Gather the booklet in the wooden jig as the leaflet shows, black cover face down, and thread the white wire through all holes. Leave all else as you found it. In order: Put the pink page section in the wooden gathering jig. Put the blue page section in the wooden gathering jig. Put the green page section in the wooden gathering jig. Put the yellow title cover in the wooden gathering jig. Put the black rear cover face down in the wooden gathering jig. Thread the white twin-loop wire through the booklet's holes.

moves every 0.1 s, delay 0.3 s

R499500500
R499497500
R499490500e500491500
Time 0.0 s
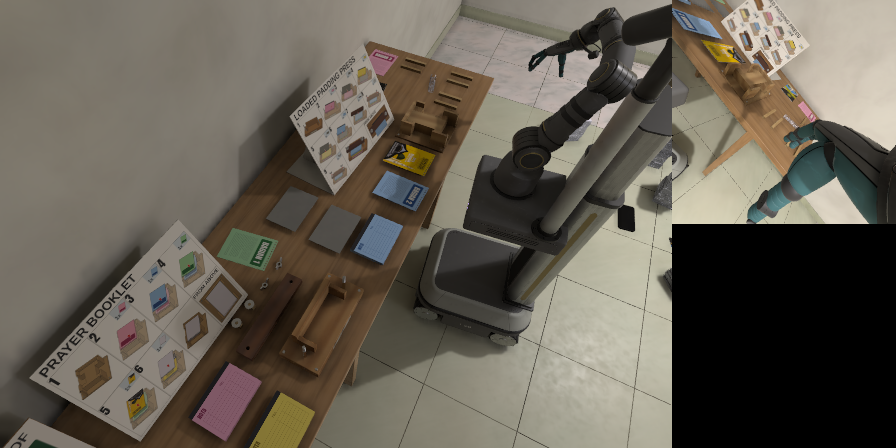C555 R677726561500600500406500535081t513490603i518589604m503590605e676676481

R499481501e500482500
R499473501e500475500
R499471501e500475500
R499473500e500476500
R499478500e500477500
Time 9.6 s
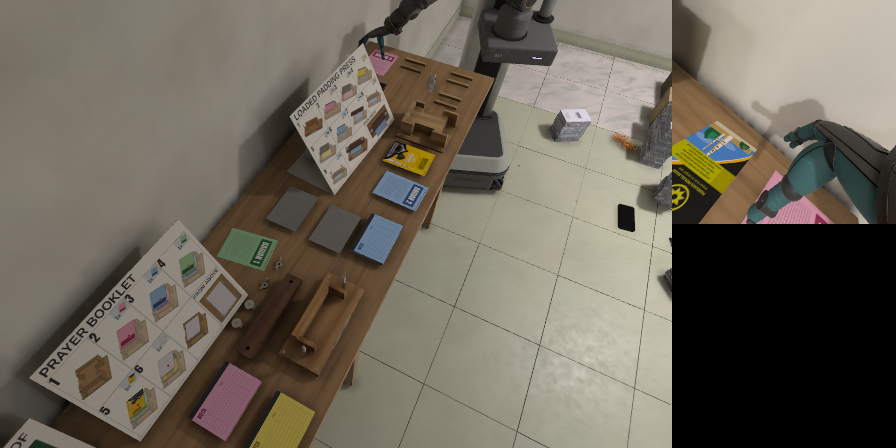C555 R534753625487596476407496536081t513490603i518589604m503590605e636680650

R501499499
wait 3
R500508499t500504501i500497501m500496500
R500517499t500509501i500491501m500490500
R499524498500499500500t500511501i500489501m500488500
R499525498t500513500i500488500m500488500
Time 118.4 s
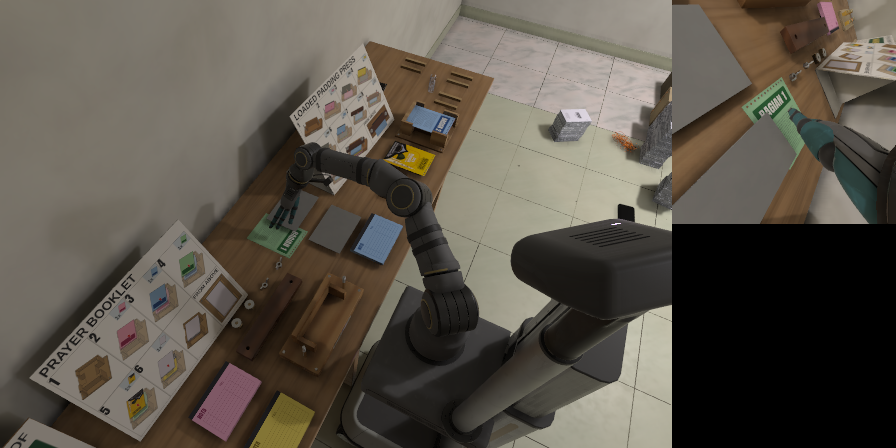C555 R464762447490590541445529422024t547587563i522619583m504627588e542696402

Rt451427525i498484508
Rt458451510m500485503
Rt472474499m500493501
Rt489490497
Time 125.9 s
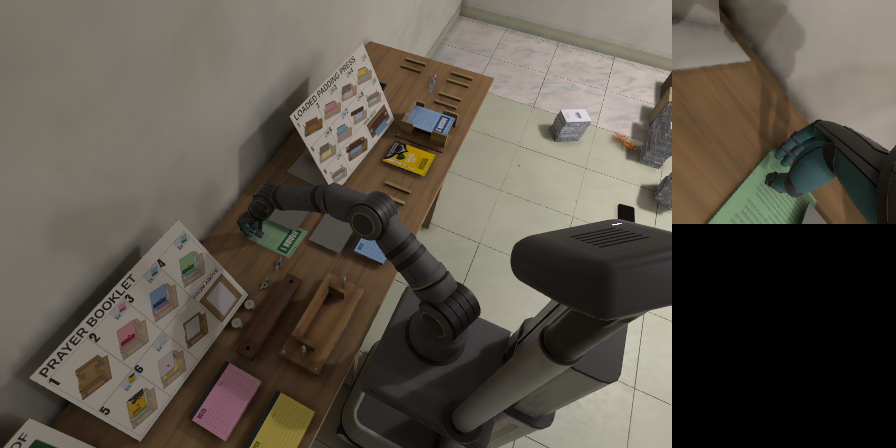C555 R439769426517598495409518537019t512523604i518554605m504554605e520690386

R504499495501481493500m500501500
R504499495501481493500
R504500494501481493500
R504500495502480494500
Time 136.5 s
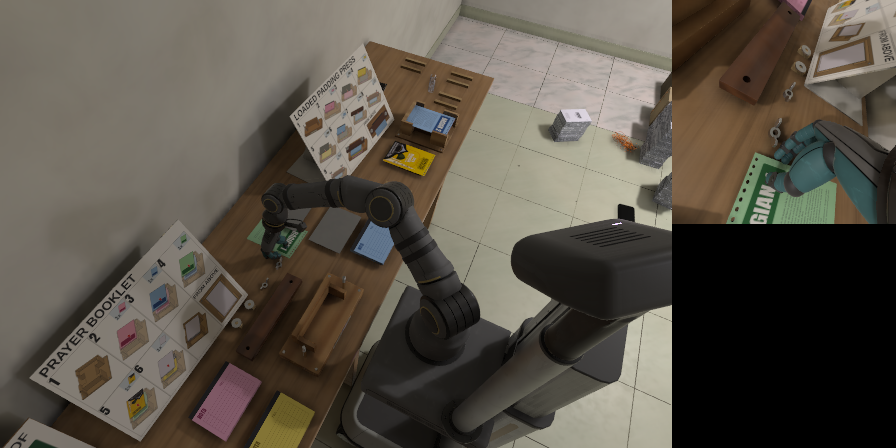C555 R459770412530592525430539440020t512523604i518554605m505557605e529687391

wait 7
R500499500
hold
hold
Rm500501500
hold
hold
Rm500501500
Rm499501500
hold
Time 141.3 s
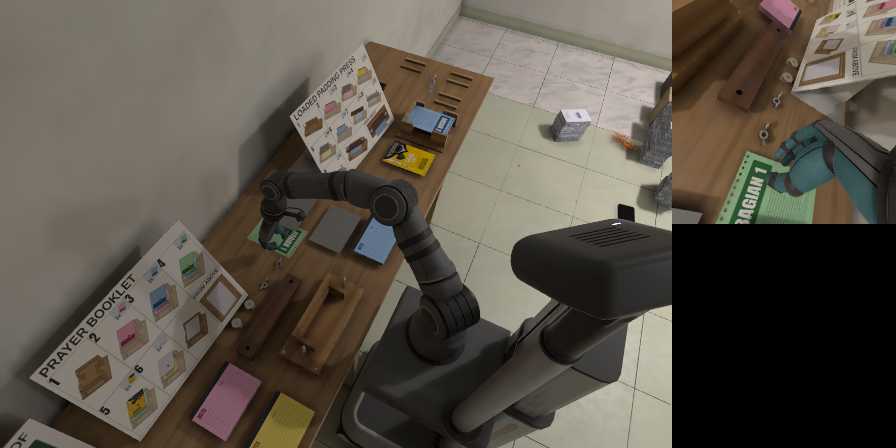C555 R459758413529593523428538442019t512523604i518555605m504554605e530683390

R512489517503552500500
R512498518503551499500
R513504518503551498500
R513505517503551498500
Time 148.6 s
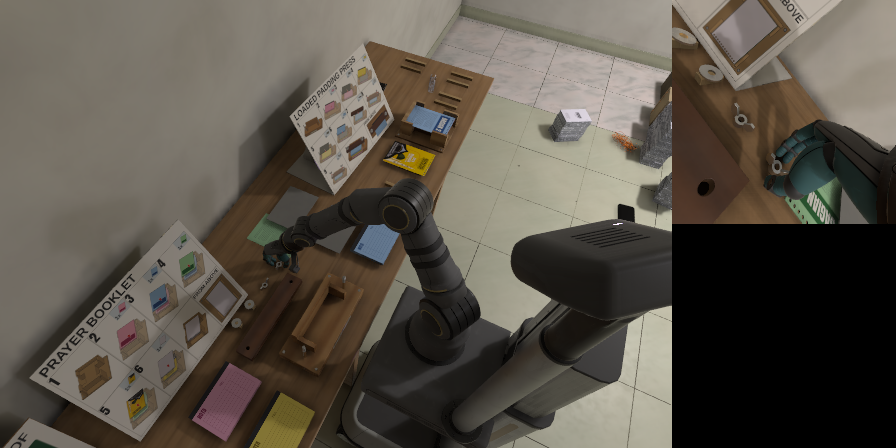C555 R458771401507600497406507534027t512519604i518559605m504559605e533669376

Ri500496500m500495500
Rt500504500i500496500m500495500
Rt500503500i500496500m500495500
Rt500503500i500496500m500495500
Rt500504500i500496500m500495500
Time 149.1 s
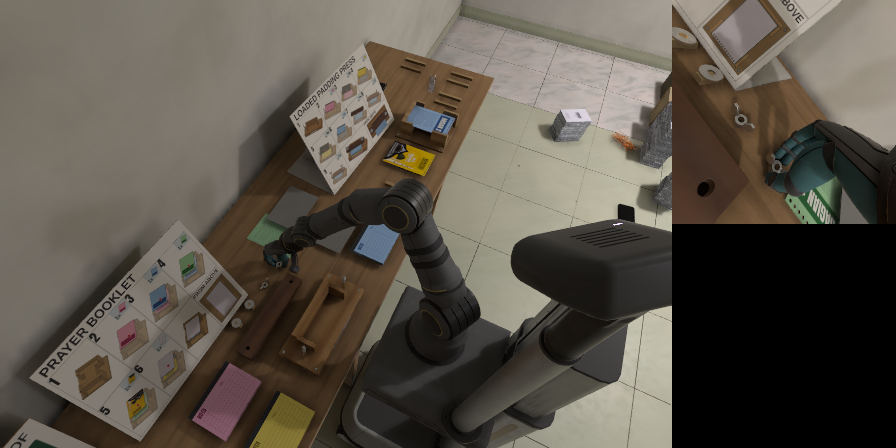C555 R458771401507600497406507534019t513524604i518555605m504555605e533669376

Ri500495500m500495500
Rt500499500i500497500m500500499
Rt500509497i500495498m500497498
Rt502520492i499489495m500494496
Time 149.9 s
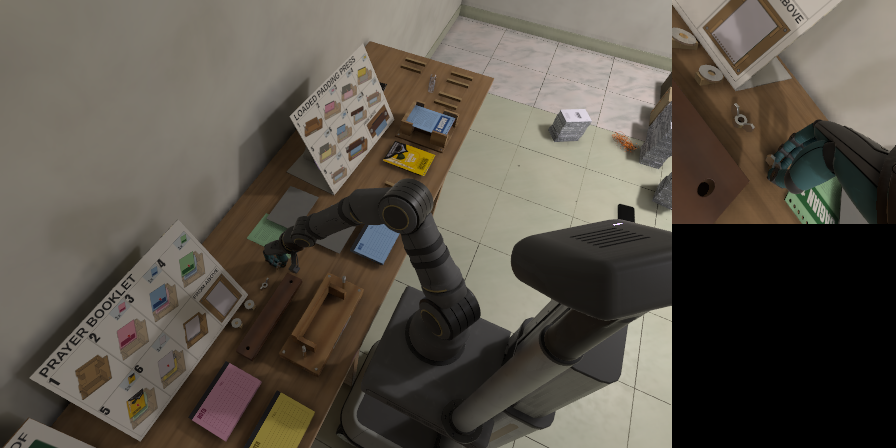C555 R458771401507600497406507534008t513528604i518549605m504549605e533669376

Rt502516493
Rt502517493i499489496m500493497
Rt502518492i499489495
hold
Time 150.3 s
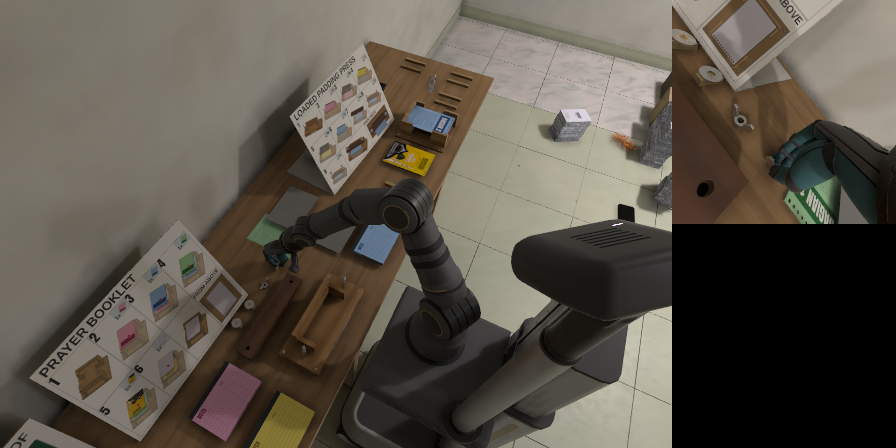C555 R458771401507600497406507534003t513532603i517547604m503548605e534669376

Rt502512495i500493497m501497498
Rt501500500i501502500m501503500
Rt500492501i501508501m501508500
Rt500490502i501509501m500509501
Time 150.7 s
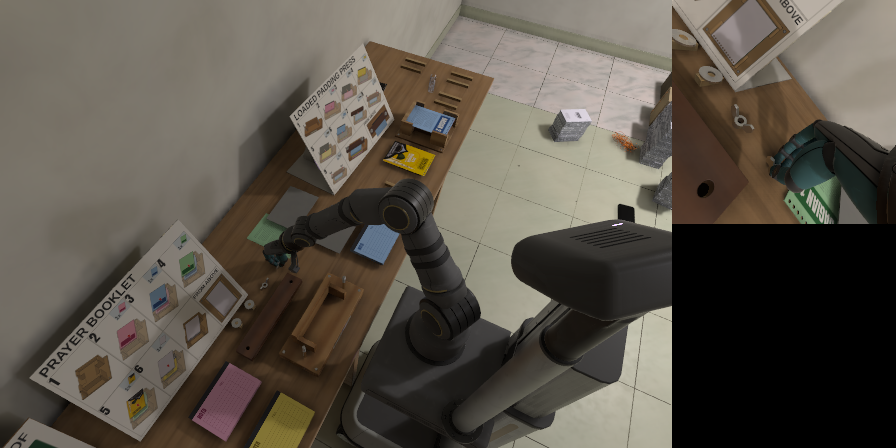C555 R458771401507600497406507533003t513532603i517547604m502547605e534669376

Rt499488502m500506501
Rt499491501i500503500
hold
Rt499500500
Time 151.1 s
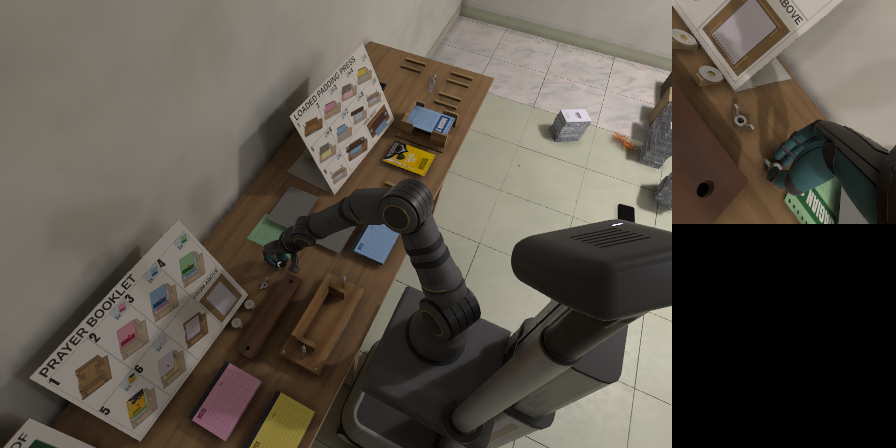C555 R458771401507600497406507534018t513525604i518555605m503555605e534669376

R500499500t500503500
R500498500
hold
R501498501500502500500
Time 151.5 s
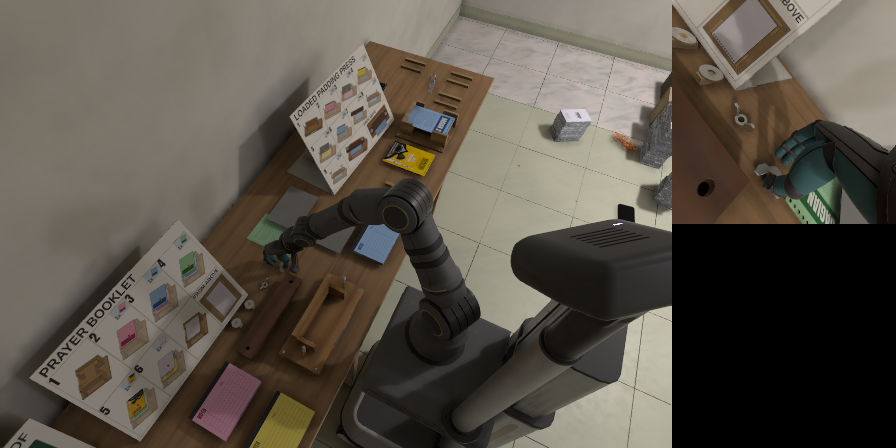C555 R458771401507600497406507534025t512520605i518557605m503556605e533669376

R502499503500507501500
R503500505500513501500
R504500507501517501500
R504500507501519501500
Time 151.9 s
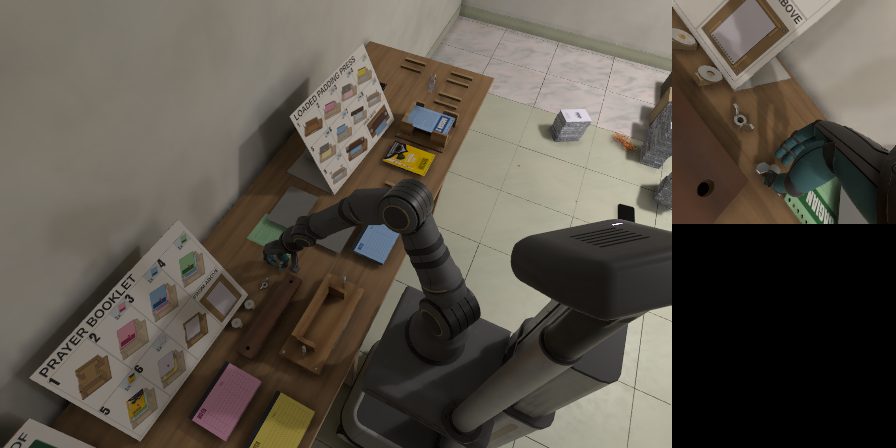C555 R458771401507600497407507535022t513522605i518557605m503556605e534669376

R504499507501520502500
R504499507501518502500
R502499506501512501500
hold
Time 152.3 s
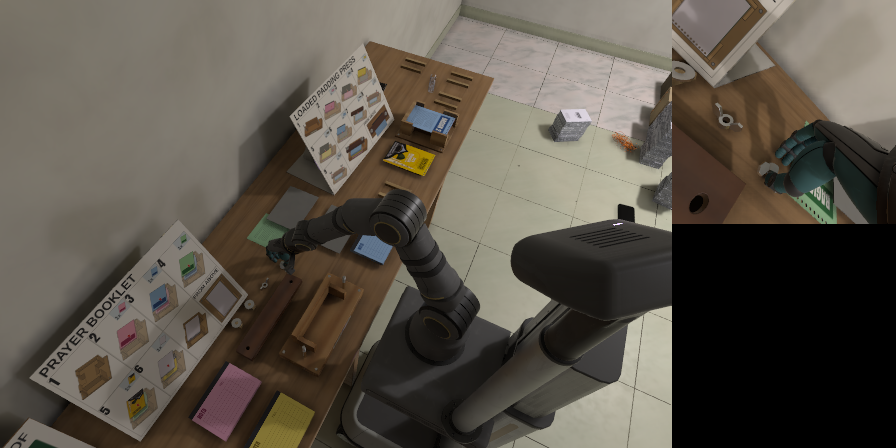C555 R459771404504600496416506554022t513522605i518557605m503556605e529667368

hold
hold
hold
R501500499504497503500
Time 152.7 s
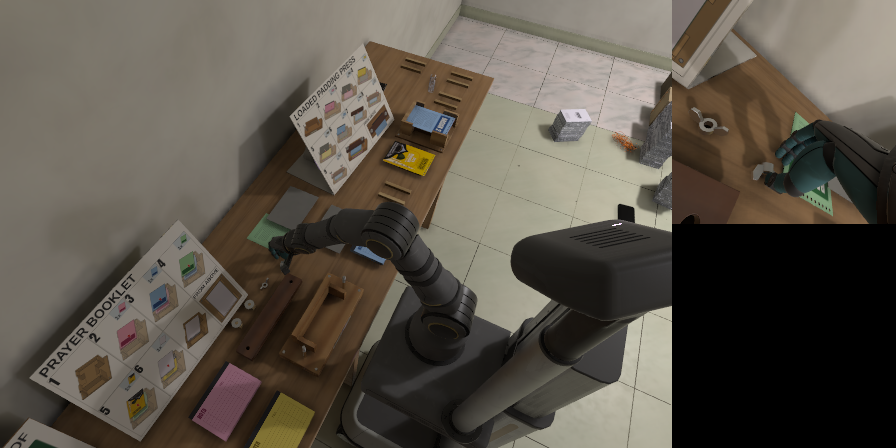C555 R460771405502600497425504566022t513522605i518557605m503556605e525667360

R501500498507495507500
R501500496508495509500
R500500497507498509500
R499500499
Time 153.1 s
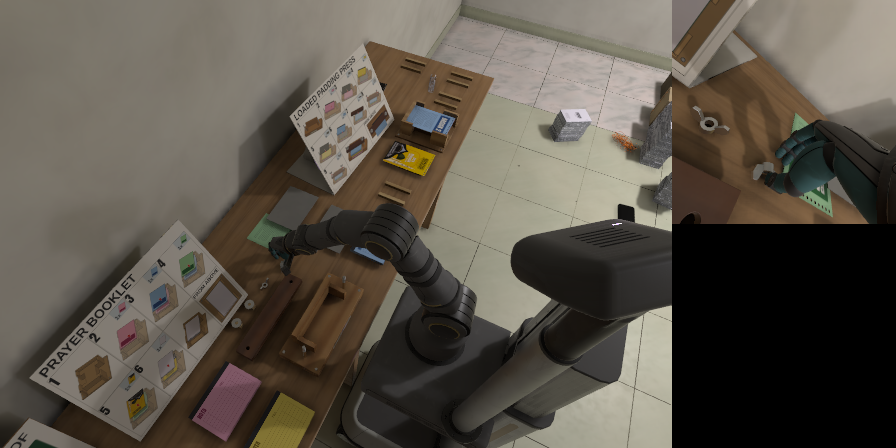C555 R460771405500600499423501564022t513522605i518557605m503556605e524667359

R498500501
R498500502
R498500501
R498499501
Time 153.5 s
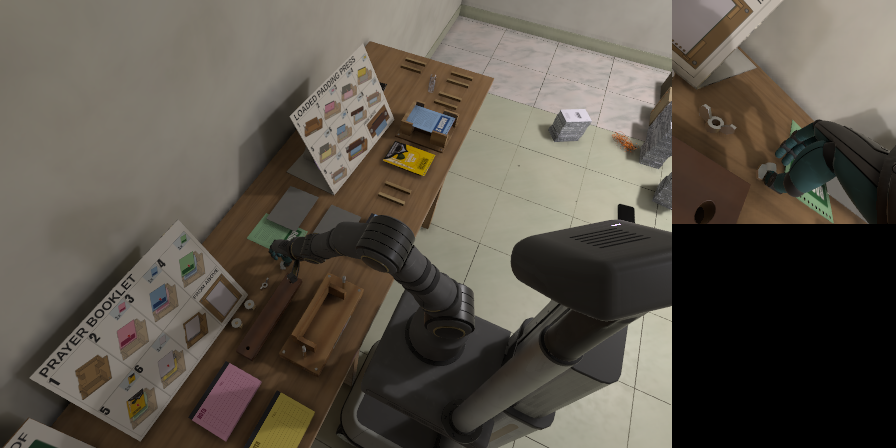C555 R460771404491599507422489561022t513522605i518557605m503556605e522667353

R498498501
R497497501
R497497501
R497497501
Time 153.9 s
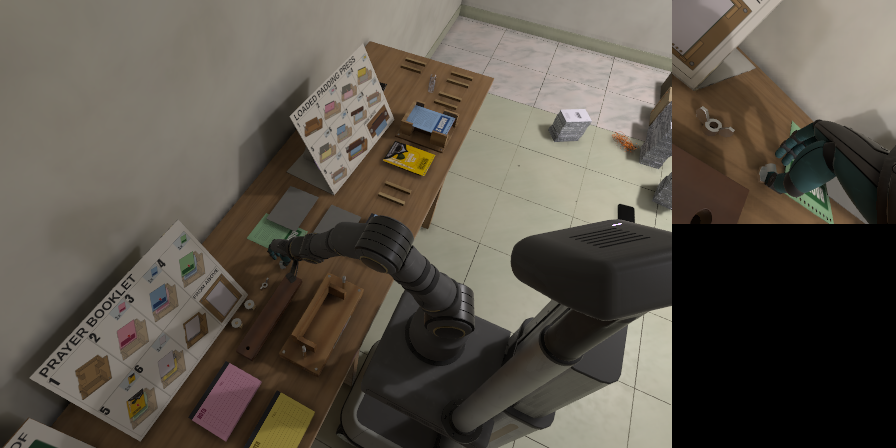C555 R459771405491599507422489561022t513522605i518557605m503556605e521667353

R497498502
R496498502
R496498502
R496499501
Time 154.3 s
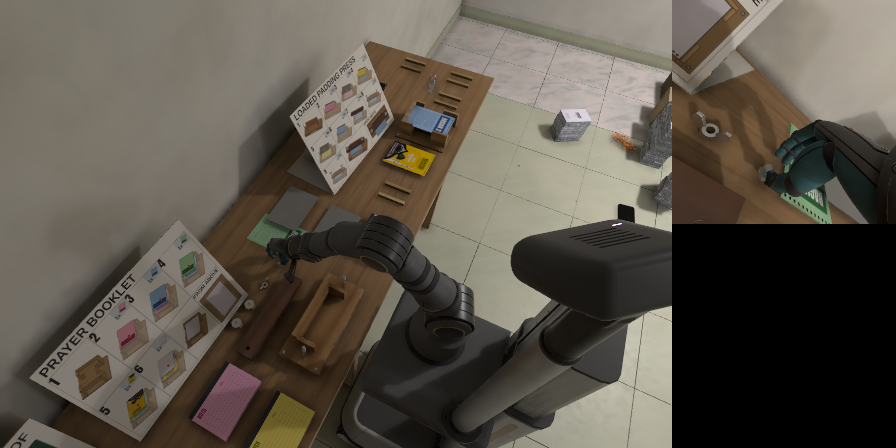C555 R458770405491599507422489561022t513522605i518557605m503556605e522667353

R496499501
R496498501499500499500
R497496502497500497500
R497493502495500494500
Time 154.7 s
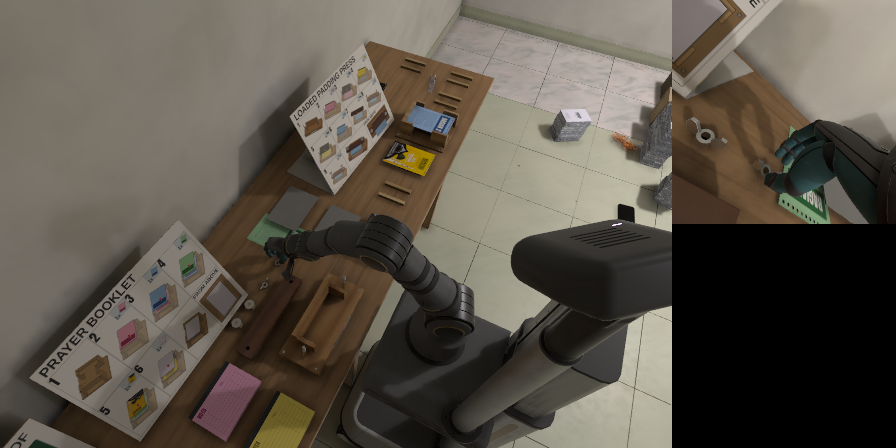C555 R456770405491599507422489561022t513522605i518557605m503556605e521667353

R498490502494499492500
R499491502495499494500
R500494502
hold
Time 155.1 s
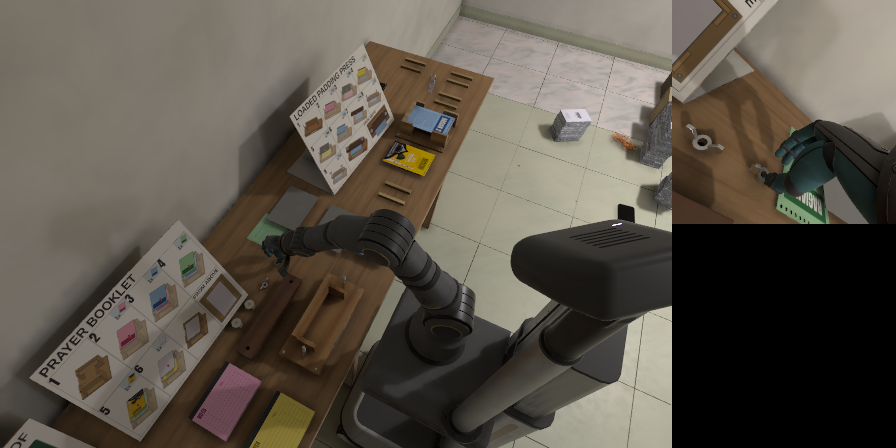C555 R455768405496600503421495562022t513522605i518557605m503556605e523667356

hold
R500500500
R501501501t500502500i500498500m500498500
R506502503499501498500t500503499i500499500m500498499
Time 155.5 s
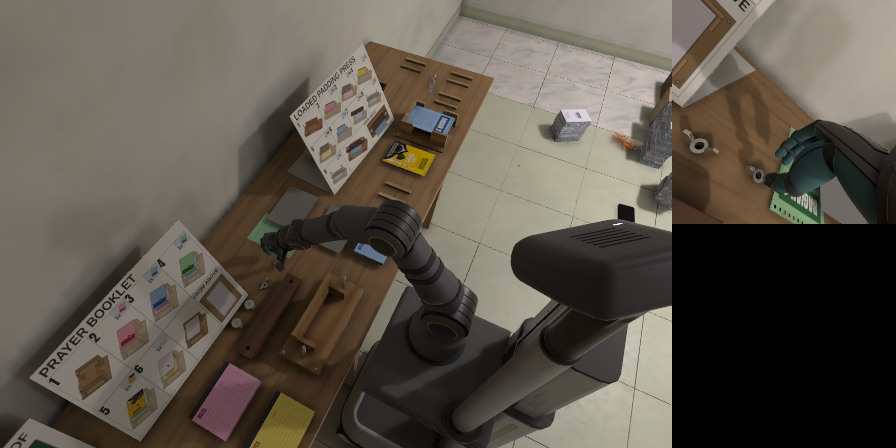C555 R455766406500600499421500561022t513522605i518557605m503556605e526666361

R510504505498502497500t501510498i500495499m500496499
R509506504t500501500i500501500m500499500
R505509502499501499500t500506498i500496499m500498499
R502510501t500496501i500500501m500501501
R501510501i500500501
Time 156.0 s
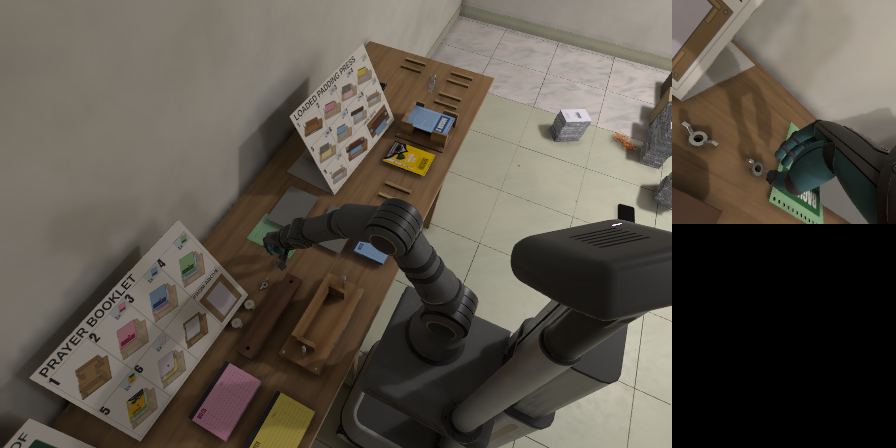C555 R457767407502600498422503562013t513528604i518554605m503554605e526666362

R500507501
hold
hold
hold
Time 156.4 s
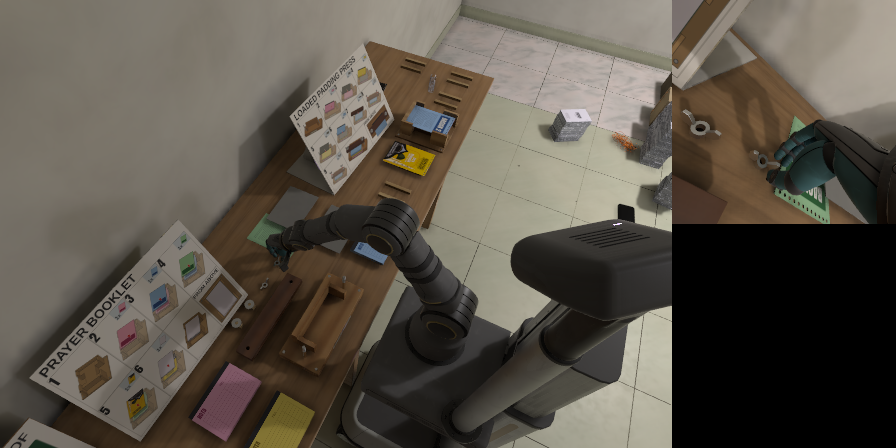C555 R458771407503600498422504563016t513525604i518554605m503554606e525667363

hold
Rt500503500i500496500m500496500
Rt500505500i500494500m500494500
Ri500494500m500494500
Rt500505500i500493500m500494500
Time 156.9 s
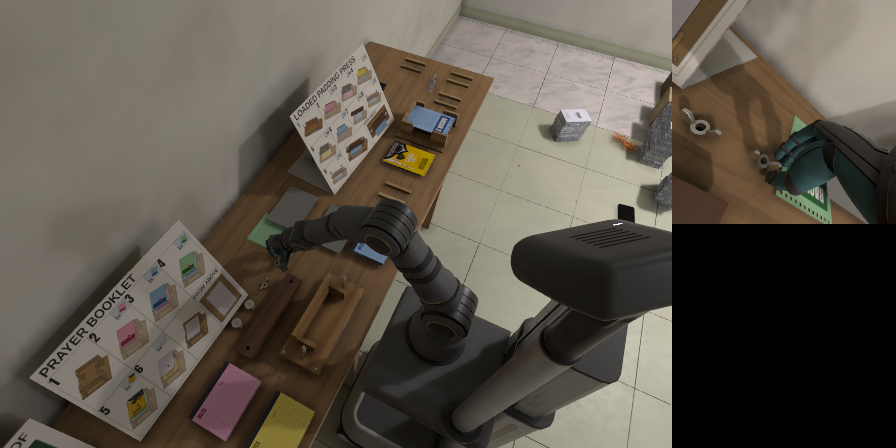C555 R458771407503600498422504563017t513525604i518554606m503554606e524668363

Rt500504500i500493500m500494500
Rt500504500i500494499m500494499
Rt499505500
Rt500505498i499495498m500499499
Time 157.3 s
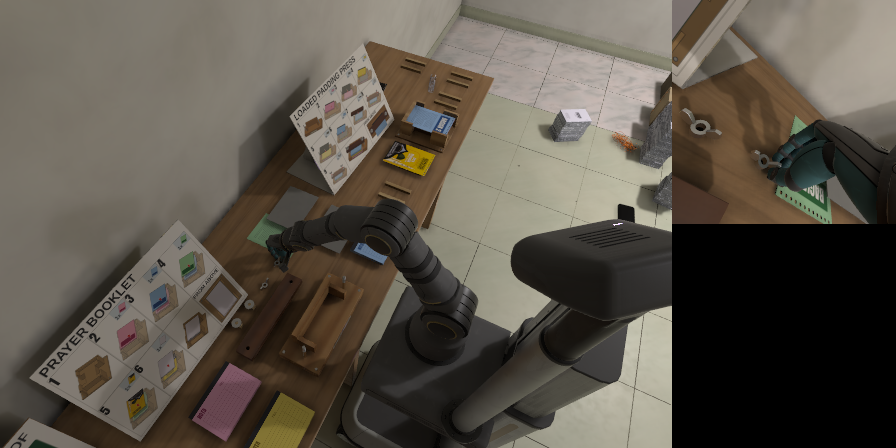C555 R458771407503600498422504563006t513529605i518547606m503547606e524668363

Rt501512495i499490496m500497498
Rt503519491i498485493m501495497
Rt503519491i498484493
Rt504518492m500496498
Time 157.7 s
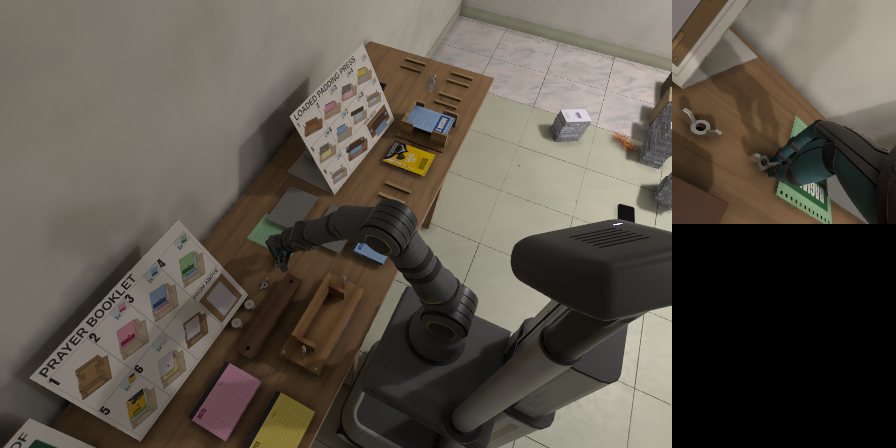C555 R458771407503600498422504563000t512532605i518544606m503542605e524668363

R500498500
R501489501i497484493
R502480503500502500500t506517493m501495498
R508478511500507502500
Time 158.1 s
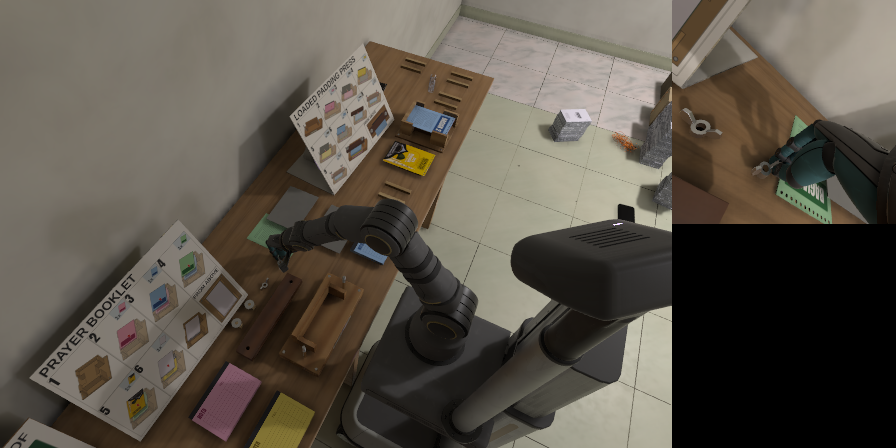C555 R458771407503600498422504563000t511536603i519542606m504540604e524668363

R515484519501512504500t507519492
R521492525501516506500
R523497527501518506500
R523499528501519506500
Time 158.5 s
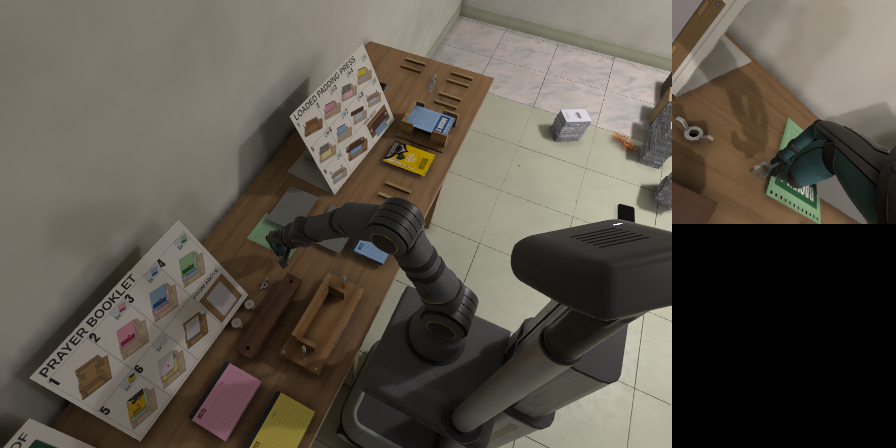C555 R459766408502600498424503565000t510534604i517542605m504540604e528665362

R523500529502519506500
R522500529502519506500
R523501529502518506500
R523502529502517506500
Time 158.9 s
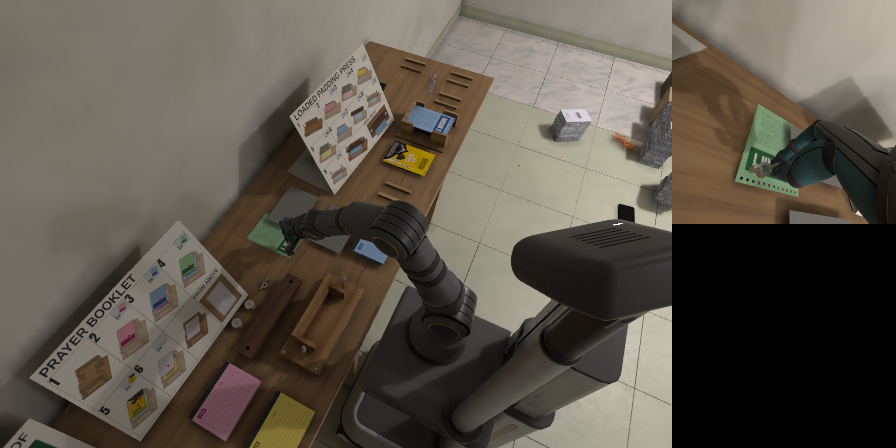C555 R467764418494600499440497580000t510534604i517542605m504540604e528664359

R523503530502516505500
R520506529501511503500
R515510526t508520491
R509514518e495510516
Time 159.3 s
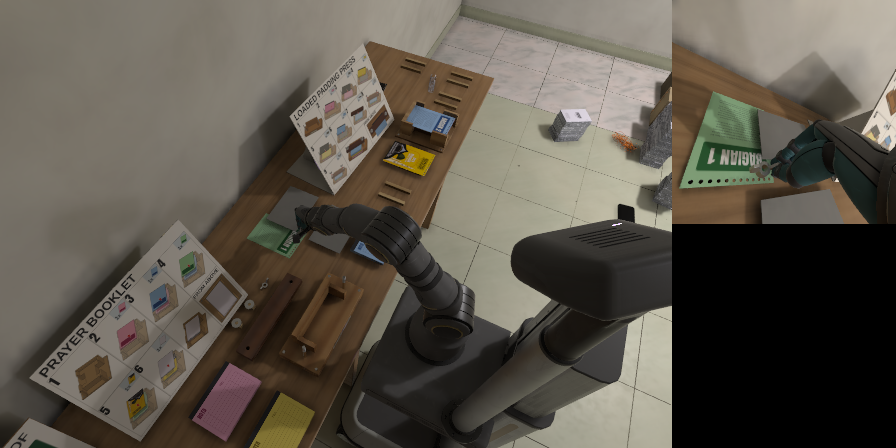C555 R475764429486599503461491592000t510534604i517542605m504540604e524666357

R503516509
R500513502
R499509500
R499505500
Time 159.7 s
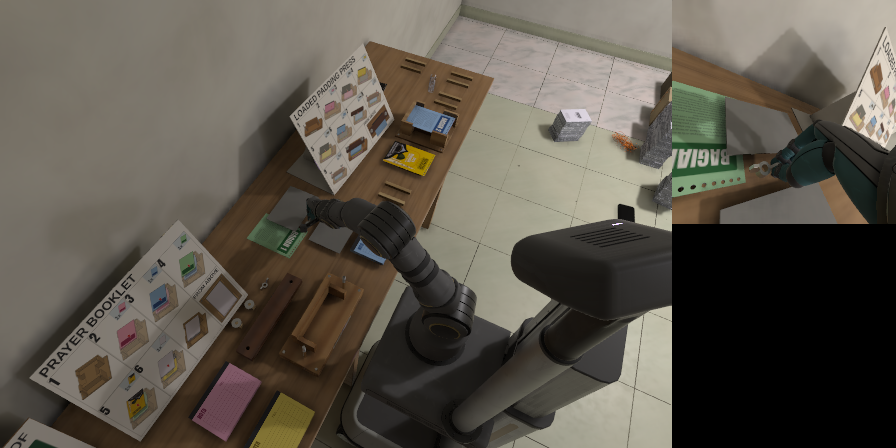C555 R481767439484598506471490595000t511534604i517542605m504540604e523669362

hold
hold
hold
R498501498
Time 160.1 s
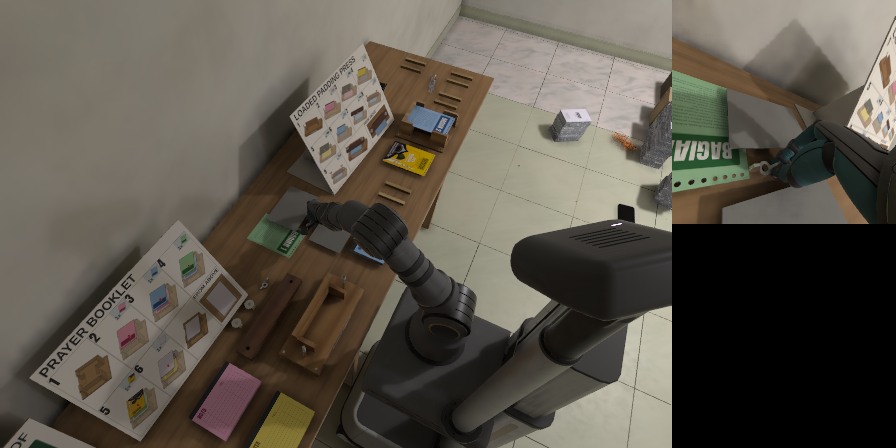C555 R481771439484598506470490595000t511534604i517542605m504540604e520671363

R497501496
R496501495
R496501495
R497501496
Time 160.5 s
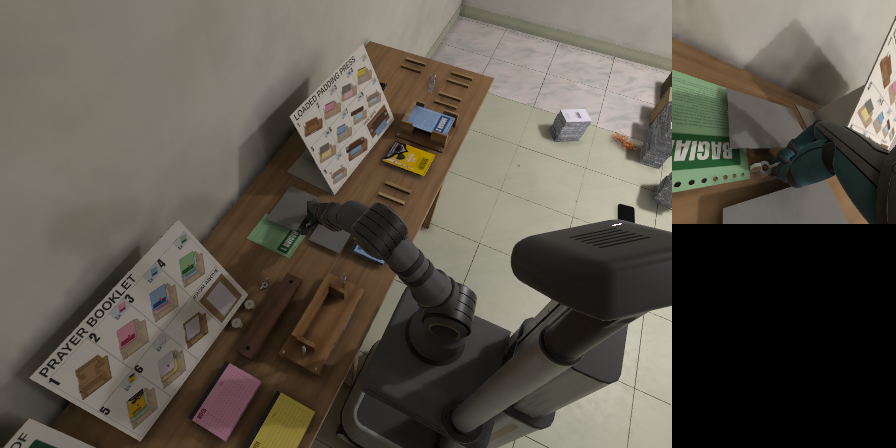C555 R480771439484598506470490595000t511534604i517542605m504540604e520671363

R497501496t509520491
R497502495
R496502494
hold
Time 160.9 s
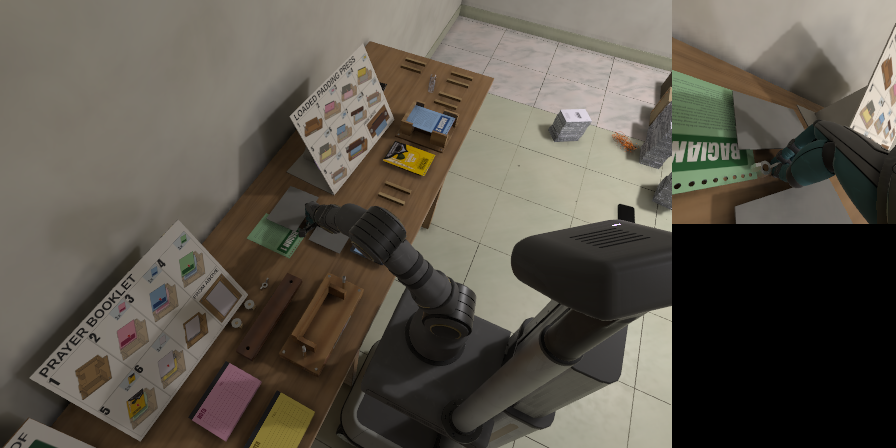C555 R479771437484598506470489595000t511534604i517542605m504540604e519672361

hold
hold
R495503494t510526485i498476487m500492495
R494503493t511528483i498474485m500491494
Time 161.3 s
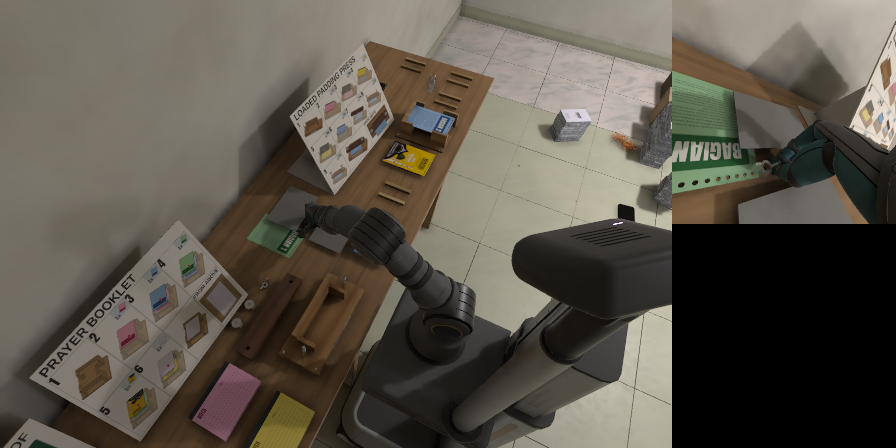C555 R479771437484598506471489595000t511536603i517543606m504540605e519672360

R493503491t511528483m500490494
R493504491t511526484i497473484
Rt506526485i497475486
hold
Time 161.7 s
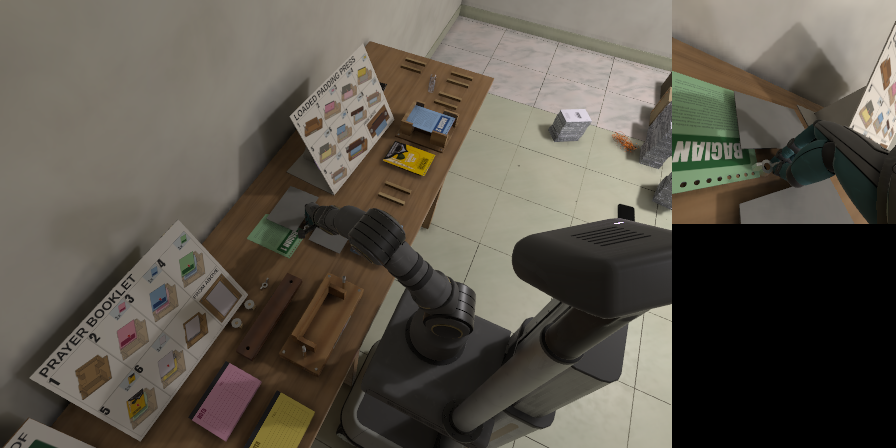C555 R479771436484598506471489595000t511538602i518543606m504541605e518672360

R495504493t507524485
hold
hold
R500503498
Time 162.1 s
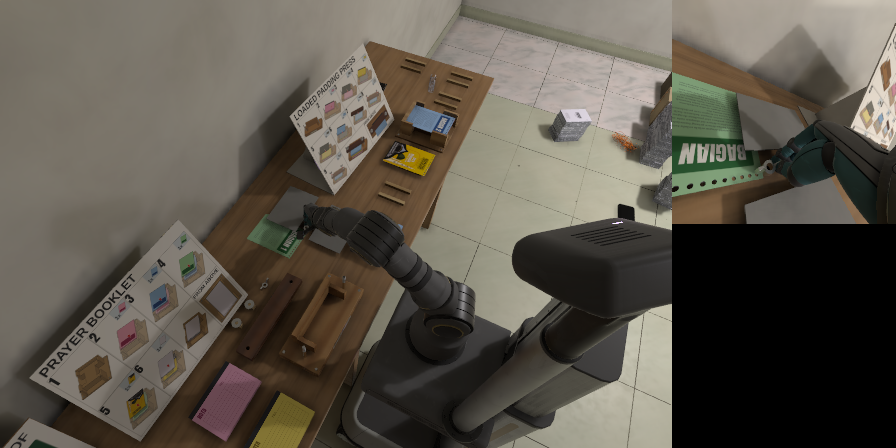C555 R478771436483598506471489595000t509541601i518544606m504542605e518672359

R503502503
R506501508
R508500512
R509498515
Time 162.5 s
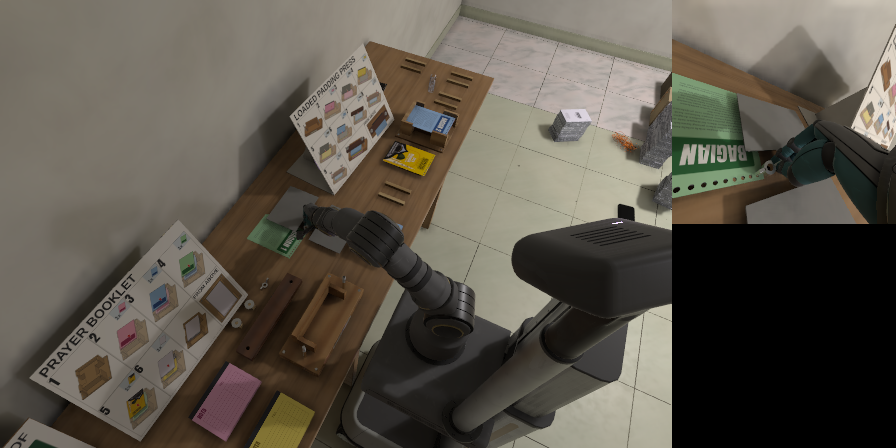C555 R478771436483598506471489595000t509541601i518544606m504543605e518672359

R509499516
R507499513
R505500510
hold
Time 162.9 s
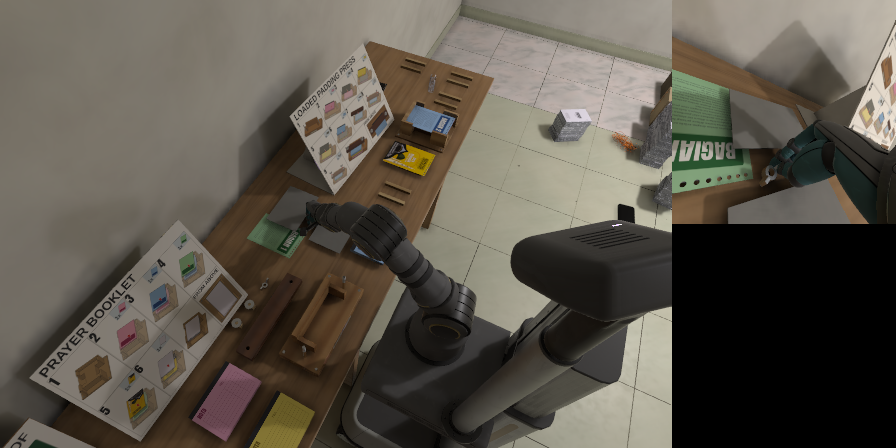C555 R480772439484599506470490595000t508540601i518540605m504543606e520671363

hold
hold
R499492501
R497483500
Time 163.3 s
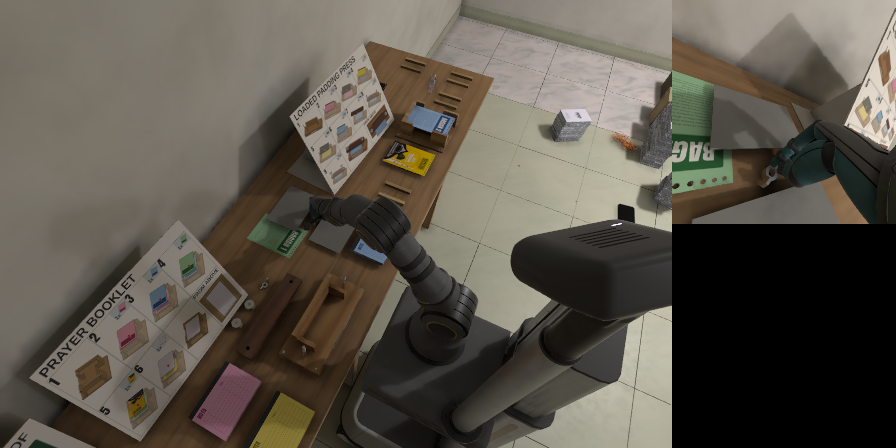C555 R482771443484599506470490595000t508540601i518539604m504543606e522672367

R494477494500502500500
R490478485500504500500
R484486474500508500500
R480494466500511500500
